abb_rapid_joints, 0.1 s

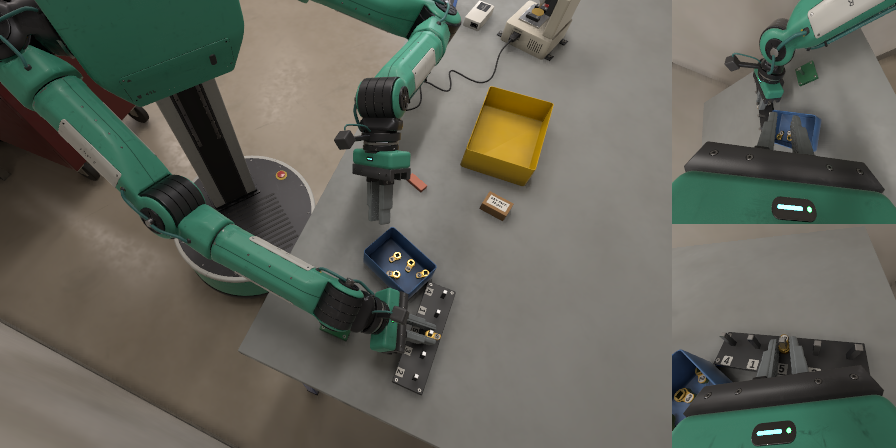R joints 57 -15 -36 32 -128 37 -36, 826 194 28, 51 66 -55, 80 -61 0, 17. L joints 48 52 -47 120 -128 65 -28, 619 200 178, 63 -37 -68, -77 -21 -60, 21. Torso joints 664. Camera 920 -32 856, -42 20 -88, 49 87 -3
T_ROB_R: MoveAbsJ [56.9,-15.3,-36.0,32.4,-128.4,36.9,-36.5], vmax, fine, tool0;
T_ROB_R: g_MoveTo 16.6;
T_ROB_L: MoveAbsJ [48.3,52.5,-47.4,120.4,-128.0,64.9,-28.4], vmax, fine, tool0;
T_ROB_L: g_MoveTo 20.9;
Set_torso [664.3];

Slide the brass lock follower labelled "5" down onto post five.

T_ROB_R: MoveAbsJ [56.9,-15.3,-36.0,32.4,-128.5,36.9,-36.4], vmax, fine, tool0;
T_ROB_R: g_MoveTo 0.3;
